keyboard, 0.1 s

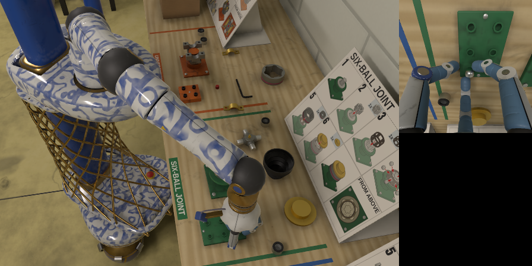R 92 841 383, 1 100 0, 34 0 94, 25, tips 0 -20 146, 18 10 147, -18 10 147. Base. Camera 867, 0 77 64, 100 0 0

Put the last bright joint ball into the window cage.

> j1 x4
